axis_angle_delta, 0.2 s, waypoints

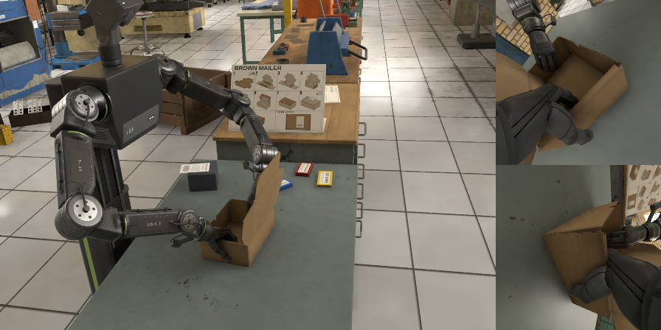R 445 -105 24, 60 -7 -80, -3 99 -11, 3, tips 13 29 104, 17 45 105, 5 45 105, -11 44 102, -23 43 91. L 442 123 39, 2 17 -99, 6 98 17, 41, tips 13 -14 105, 18 -67 105, 4 -67 105, -10 -63 102, -23 -65 92. Base. Camera 1020 -1177 900, -38 82 -43, 92 39 -6

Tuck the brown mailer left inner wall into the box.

right position: 0.1 -0.2 -0.6; rotation: -0.02 -1.00 -0.01 1.2; gripper: 0.0; thumb: 0.5 3.4 -1.9; index: -0.1 -1.7 -0.9; middle: 0.0 -0.9 -0.5; ring: 0.1 -0.4 -0.2; little: 0.0 0.0 0.0
left position: 0.1 0.3 -0.8; rotation: 0.73 0.14 -0.67 1.3; gripper: 3.1; thumb: 0.0 -0.5 -0.1; index: 0.0 0.7 -0.1; middle: 0.0 0.5 -0.1; ring: 0.0 0.4 0.0; little: 0.0 0.4 0.0
base: 0.0 0.0 0.0
